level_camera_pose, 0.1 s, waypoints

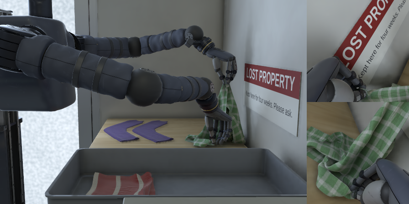R 215 321 1186, 0 100 0, 67 0 74, 0, tips 13 43 124, 23 50 125, 4 51 126, -13 47 122, -27 49 109. L 280 119 1301, 21 98 -1, -84 18 51, 0, tips 16 -37 125, 22 -49 125, 3 -45 124, -12 -47 122, -27 -49 109. Base. Camera 355, 0 15 99, 100 0 0
R554580546500600500567500574000t500500500i500500500m500500500r500500500l500500500 L570530575521598499416518551000t500500500i500500500m500500500r500500500l500500500 B500500500

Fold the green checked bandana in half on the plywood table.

R546559538t506530485i497487494m501490495r500501500 L569520568520598499411519541000t503468485i496517492m502507496l500499500
